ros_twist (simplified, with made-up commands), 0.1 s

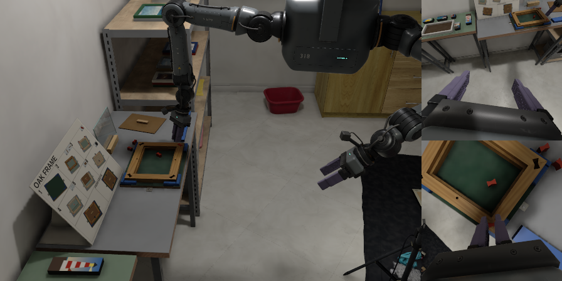R 90 -606 67, 24 -19 -95, -61 -79 0, 17. L 522 17 271, 6 -74 -67, -97 11 -22, 94. Base. Camera 1530 -115 1061, -81 -19 -56, -21 98 -2

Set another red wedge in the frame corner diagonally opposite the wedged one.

right_twist: {linear: {x: 0.126, y: -0.139, z: 0.025}, angular: {x: 0.01, y: -0.01, z: 0.31}}
right_gripper: {position: 0.040}
left_twist: {linear: {x: 0.000, y: 0.000, z: 0.000}, angular: {x: 0.00, y: 0.00, z: 0.00}}
left_gripper: {position: 0.094}
cmd_vel: {linear: {x: 0.000, y: 0.000}, angular: {z: 0.00}}
